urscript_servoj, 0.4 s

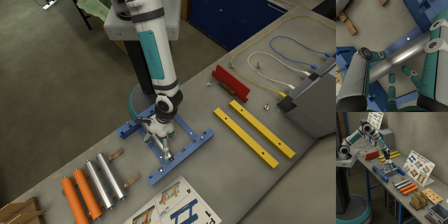R joints -25 44 109 -43 28 -69, 569 146 62, 23 -25 -94, -63 70 -34, 53, tips 0 -35 146, 112 -36 130, 20 28 146, -20 27 146, -112 -36 130. Torso joints 744. Camera 759 256 721, -43 -10 -90, -9 99 -7
servoj([-0.4331, 0.7612, 1.8945, -0.7524, 0.4944, -1.2039])
rq_move(170)
set_thumb([0.000, -0.035, 0.146])
set_index([0.112, -0.036, 0.130])
set_middle([0.020, 0.028, 0.146])
set_ring([-0.020, 0.027, 0.146])
set_little([-0.112, -0.036, 0.130])
set_torso([0.744])

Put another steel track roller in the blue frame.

servoj([-0.3865, 0.6667, 1.8967, -0.6550, 0.5506, -1.3613])
rq_move(169)
set_thumb([0.000, -0.035, 0.147])
set_index([0.112, -0.036, 0.129])
set_middle([0.020, 0.027, 0.146])
